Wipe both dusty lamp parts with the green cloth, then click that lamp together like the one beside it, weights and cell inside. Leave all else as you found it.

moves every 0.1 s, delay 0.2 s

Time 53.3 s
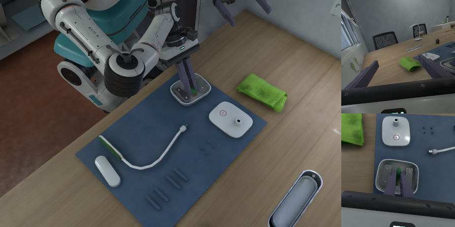C556 R518696404531586460421500439014e473626361 L570661457540507409408508461128e481693537

R500498500497500498500e505495503
R500496500494500495500e511492509
R500495501492500494500e516487513
R500495501493500494500e516486515
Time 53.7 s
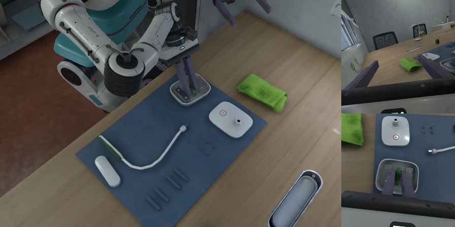C556 R518695404532585458420500440019e476624363 L570661457540508409408508461128e481693537

R500497500495500496500e510491509
hold
hold
hold
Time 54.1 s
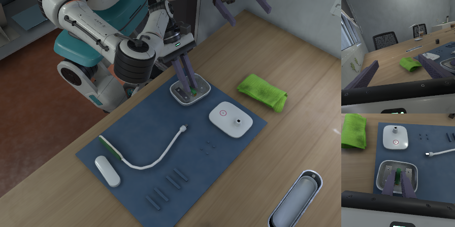C556 R518694405538578451420500439019e480621367 L570661457540507409408508461128e481693537

Re501497501
R500501499500501500481e502493501
Re502495502
hold
hold
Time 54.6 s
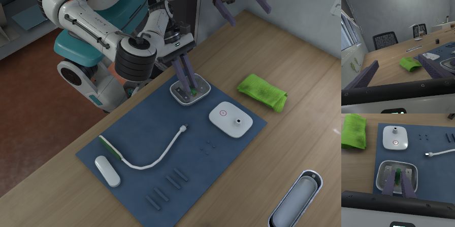C556 R518694404538578450420500440019e481619367 L570661457540507409408508461128e481693537

hold
hold
hold
R500500500502500502500
R500500500504500504500
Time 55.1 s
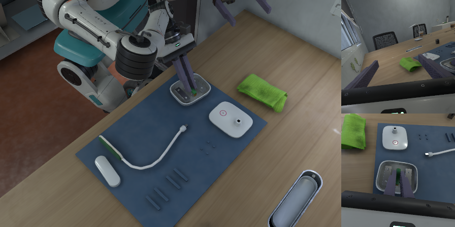C556 R518694404538578450420500440013e481619367 L570661457540507409408508461128e481693537

R500500500506500505500
R500501500506500504500
R500501500506500504500
R500501500505500504500
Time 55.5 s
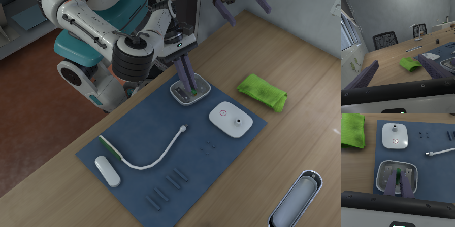C556 R518694404533583455420500440013e477618364 L570661457540507409408508461128e481693537

R500500500503500503500
hold
hold
R500504500
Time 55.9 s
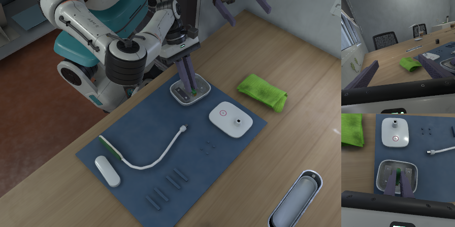C556 R518694404529587460420499440013e475617362 L570661457540508409408508461128e481693537

R500509500
R499512500
R499514500
R499511500501500501500
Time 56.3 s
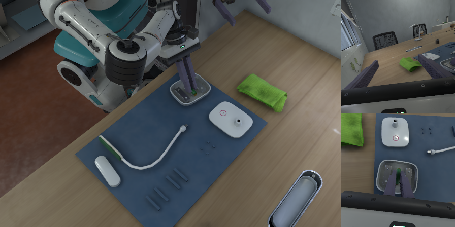C556 R518695404530587460420499440013e476618362 L570661457540507409408508461128e481693537

hold
hold
hold
R499506500
R499502500502500501510
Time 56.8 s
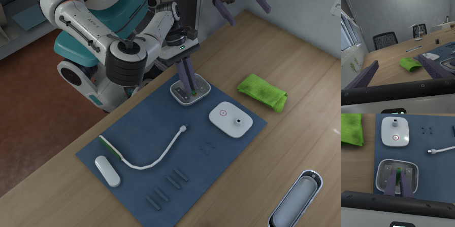C556 R518696404530586459420500440013e476619363 L570661457540507409408508461128e481693537

R499501500501500501506
hold
hold
R500498500
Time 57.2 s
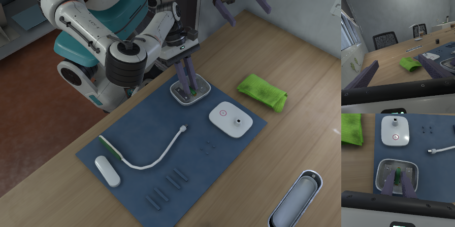C556 R518696404529587460420499440023e476619362 L570661457540507409408508461128e481693537

R501490500
R503481498500500500523e497485497
R508477492
R516477486500499500500
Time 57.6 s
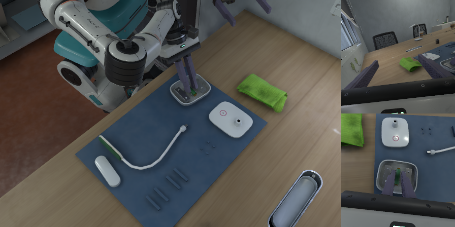C556 R518692404529587460420499440019e475616362 L570661457540508409408508461128e481693537

R526483477501498500500
R533487471501498500500
R537490467500498500500
R538491466500498500500
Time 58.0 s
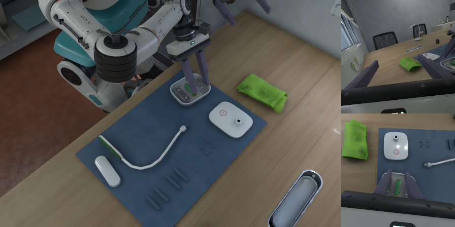C556 R529684395530587462421500438042e470611358 L570661457540507409408508461128e481693537

R538491466500498500500e496494498
R535493469500498499500
R526500477500498499500
R517506484
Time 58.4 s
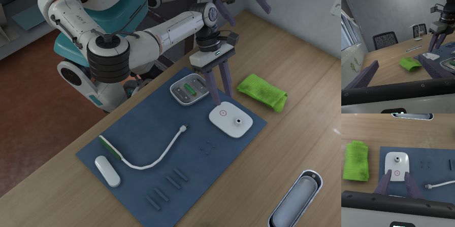C556 R545680381530588463423499436042e469609357 L570661457540508409408508461128e481694537

R508506492
hold
hold
hold
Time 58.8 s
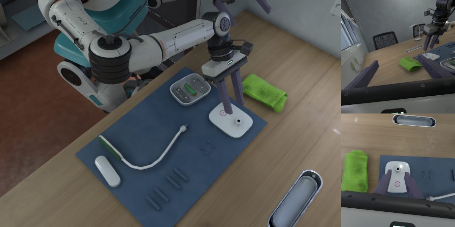C556 R550682376531588463424500435042e469610357 L570661457540508409408508461128e481694537

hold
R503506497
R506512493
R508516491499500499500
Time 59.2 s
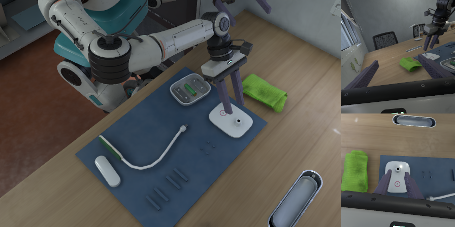C556 R550682376531587463424500436042e469611357 L570661457540507409408508461128e481694537

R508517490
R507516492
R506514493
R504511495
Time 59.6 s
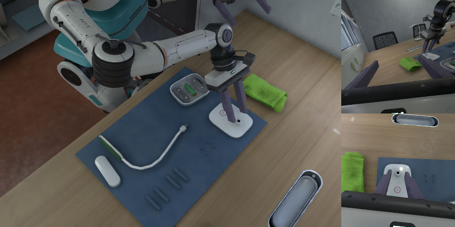C556 R553690372532587462423500436042e470615358 L570661457540508409408508461128e481694537

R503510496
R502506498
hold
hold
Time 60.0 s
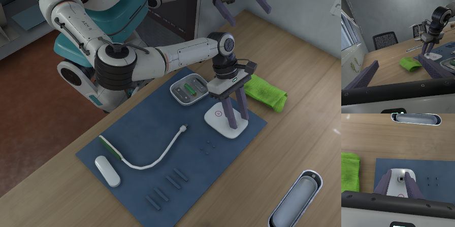C556 R555694370532587462423500436042e471617358 L570661457540507409408508461128e481694537

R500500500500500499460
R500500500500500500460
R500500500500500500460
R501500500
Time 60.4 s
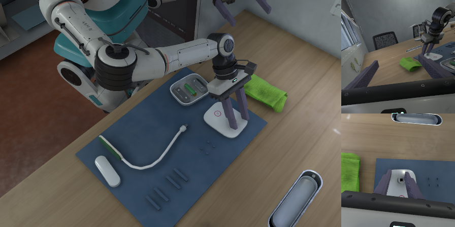C556 R555694370532587462424500436042e471617358 L570661457540507409408508461128e481694537

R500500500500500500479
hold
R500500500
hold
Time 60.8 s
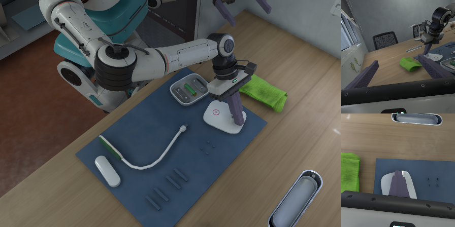C556 R555694370532587462424500435000e471617358 L570661457540507409408508461128e481694537

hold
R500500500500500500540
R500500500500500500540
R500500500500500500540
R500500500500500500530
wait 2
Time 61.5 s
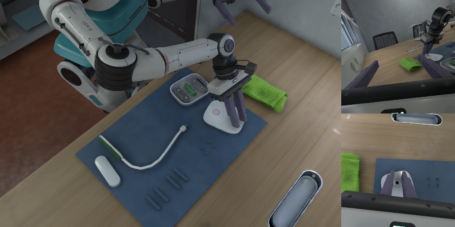C556 R555694370532587462424500435042e471617358 L570661457540507409408508461128e481694537

R498500502
R495500505499500500500
R492499508
R492499509
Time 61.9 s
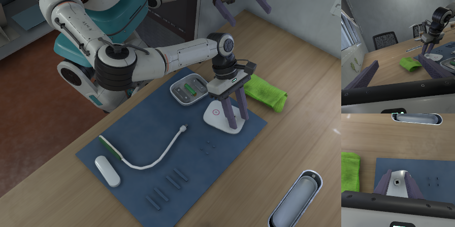C556 R554694371532587462424500435042e471617358 L570661457540507409408508461128e481694537

R494500506
R497500503
hold
hold
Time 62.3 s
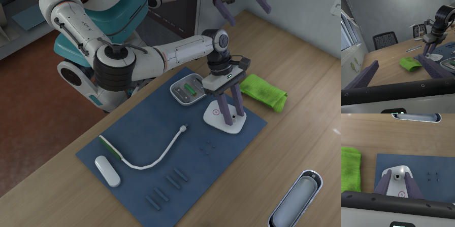C556 R551693374532586461424500435042e470617358 L570661457540507409408508461128e481694537

hold
R500500500500500500460
R500500500500500500460
R500500500500500500460
R500500500500500500468
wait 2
